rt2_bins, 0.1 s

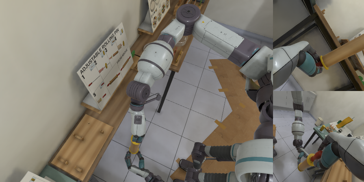R 524 148 947, 2 2 -100, -38 92 1, 22, tips 21 29 153, 23 87 155, 8 54 93. L 528 159 642, 57 -82 2, -82 -57 2, 18, tips 21 -38 153, 29 -74 155, 6 -78 155. Base. Camera 447 449 1804, 19 -52 -83, -91 -42 6

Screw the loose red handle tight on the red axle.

0 127 128 128 126 129 161 209 128 128 128 128 128 128 128 128 128 128 128 128 128 128 128 249 128 128 128 128 128 128 128 128 128 128 128 128
